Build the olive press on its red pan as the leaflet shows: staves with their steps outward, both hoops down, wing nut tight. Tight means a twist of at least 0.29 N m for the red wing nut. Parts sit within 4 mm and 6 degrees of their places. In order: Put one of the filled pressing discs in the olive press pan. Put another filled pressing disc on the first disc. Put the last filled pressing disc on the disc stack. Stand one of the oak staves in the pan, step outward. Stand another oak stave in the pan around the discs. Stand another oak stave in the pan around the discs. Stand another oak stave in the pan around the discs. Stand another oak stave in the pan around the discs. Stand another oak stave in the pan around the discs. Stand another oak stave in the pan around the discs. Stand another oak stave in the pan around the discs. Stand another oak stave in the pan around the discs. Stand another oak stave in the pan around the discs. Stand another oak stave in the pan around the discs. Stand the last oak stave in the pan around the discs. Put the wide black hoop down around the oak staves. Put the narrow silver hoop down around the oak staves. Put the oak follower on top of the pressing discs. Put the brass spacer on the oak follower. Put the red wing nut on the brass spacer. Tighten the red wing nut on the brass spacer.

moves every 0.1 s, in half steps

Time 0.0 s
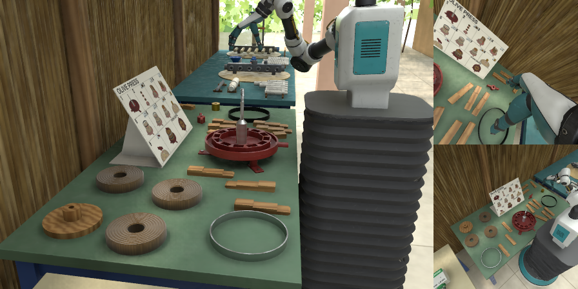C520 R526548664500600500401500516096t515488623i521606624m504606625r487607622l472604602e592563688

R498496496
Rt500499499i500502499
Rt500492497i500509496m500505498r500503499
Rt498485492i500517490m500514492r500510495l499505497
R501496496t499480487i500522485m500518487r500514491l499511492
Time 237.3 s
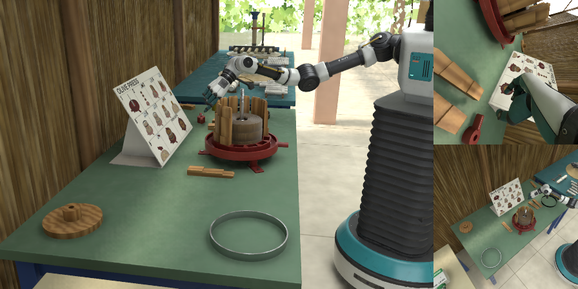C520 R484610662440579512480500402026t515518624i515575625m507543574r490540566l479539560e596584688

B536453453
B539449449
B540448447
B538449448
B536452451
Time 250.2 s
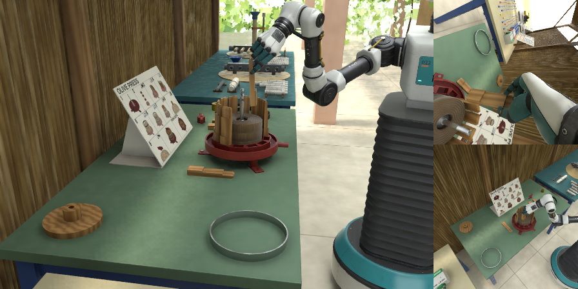C520 R528554562437577511481499402016t514525624i515568625m507545563r490543556l478542551e593581607

R555562494500542503500
R552560494502540504500
R550562493502540504500
R546560494502538504500
R539556496503536503500
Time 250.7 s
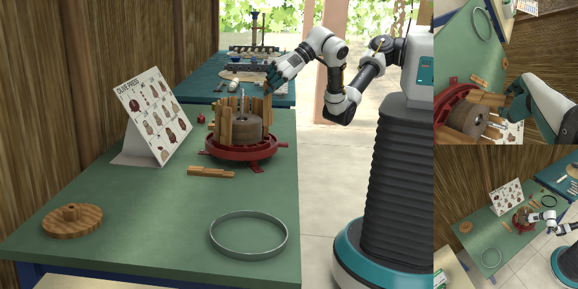C520 R541570561443575533448498415016t514525624i515568625m507545563r490543556l478542551e611596599

R522552505503526503500
R501548514502516501500
R484542523502508501500
R474534525
R476522522500500500500
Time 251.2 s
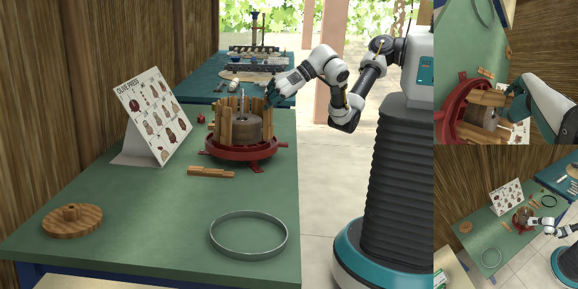C520 R540583565447574542437498423016t514525624i515568625m507545563r490543556l478542551e614604603

R482512519
R491502511
R498500506
R500496503
hold
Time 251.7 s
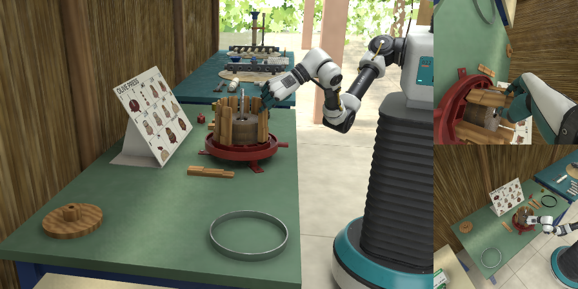C520 R537585568447574541437498423016t514525624i515568625m507545563r490543556l478542551e612605608

hold
hold
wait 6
R502500501
R500504503500500503500
R500508503
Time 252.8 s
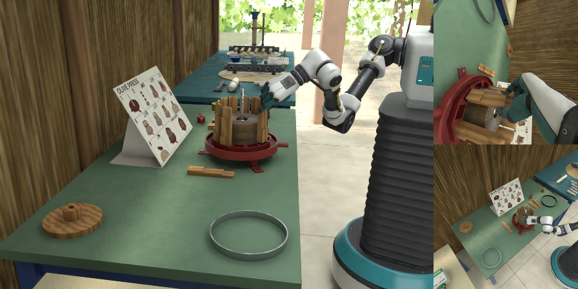C520 R537586568447574541437498423016t514525624i515568625m507545563r490543556l478542551e612605608

R503506503
R503506503
R504506501
R503508500
R503506500
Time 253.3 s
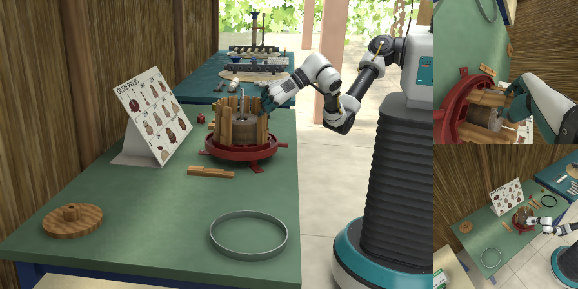C520 R537589568446574541437498423016t514525624i515568625m507545563r490543556l478542551e613607610

R502506501
R502506501
R503508500
R503508500
R503508500t503519495
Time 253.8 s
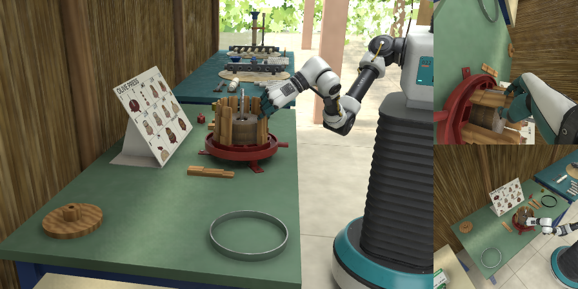C520 R537592568446574541437498423016t514525624i515568625m507545563r490543556l478542551e613609611

R502506501
hold
R504500501
R503500500
hold
hold
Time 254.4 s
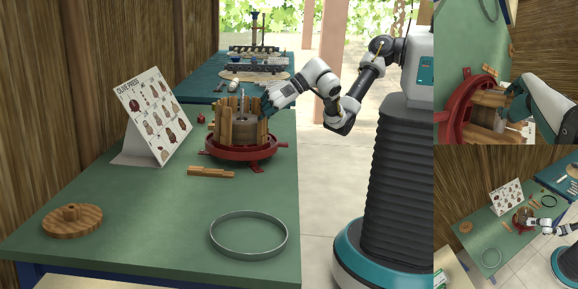C520 R537593568446573541437497423016t514525624i515568625m507545563r490543556l478542551e614609611

R502496501
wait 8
Rt502511498i502490498
Rt500501500i500499500
Rt500498500i500502500
Rt500496500i500504500
Rt500493500i500507500m500499502r500499502l500499501
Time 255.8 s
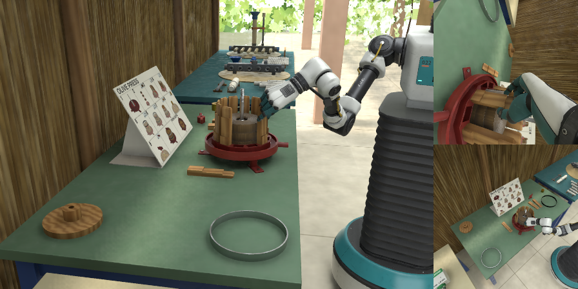C520 R537593568446574541437498423021t514522624i515571625m507545563r490543556l478542551e613609611

Rm500499505r500498503l500498503
Ri500503500m500500506r500498507l501498506
Rt501499500m500500506r500500504l500500504
R504488501m499500505r500499503l500500502
R506476499m499499505r500500502l500500502
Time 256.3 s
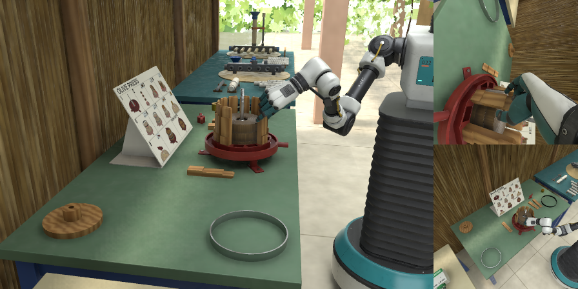C520 R537592568446574541437498423028t515517624i515576625m507544571r490541562l478540556e613609611

R508456496
R509434495r500500502
R509422495t500504500i500497500r500499502l501499502
R507422495t500508499i501492499m500500498r500499500l501499500
R505434497t500501500i500499500m501500500r500499501l500500501
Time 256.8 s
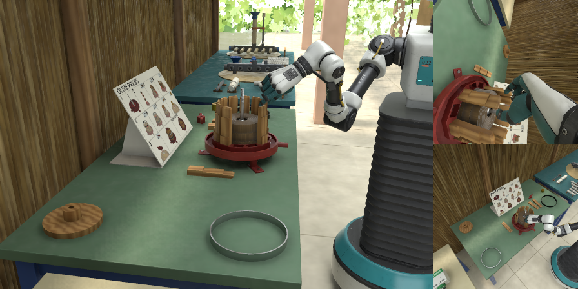C520 R538578567446574541437497423023t515520624i515573625m506543574r490540565l479539559e611601603

R504452501m500500501l500500501
R504472501l500500501
Rt500498500
R503494500
hold
hold
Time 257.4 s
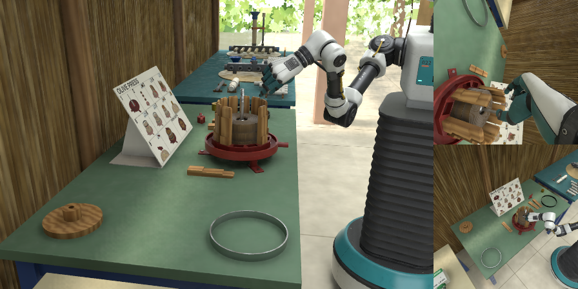C520 R538571567446574541437498423026t515518624i515575625m506543574r490540566l479539560e610597600

R503492503
R503482503e499484502
R503466503e502468504
R504452501e505452507
R504444501e505444507
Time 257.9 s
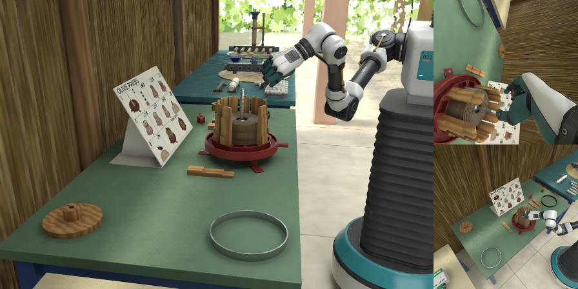C520 R538564567446574541437497423026t515518624i515575625m506543574r490540566l479539560e610591600

R504440501e503440505
R502444501500500500500e505444507
R503452500e505448509
R503452500e505448509
R503452500e506450508
